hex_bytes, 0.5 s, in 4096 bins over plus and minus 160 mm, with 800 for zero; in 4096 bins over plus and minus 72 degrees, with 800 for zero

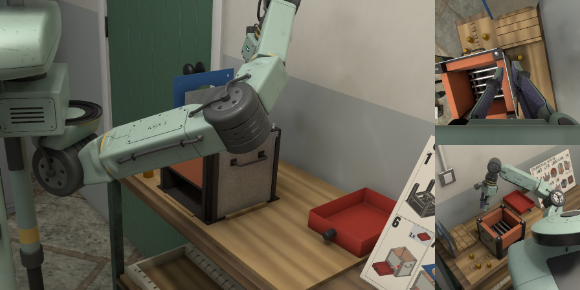R 87 354 1182, -24 93 29, 91 10 41, 16. Base. Camera 600, 1 39 92, 100 -4 0

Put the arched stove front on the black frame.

ACD7A89247CD771A36DDD800800800
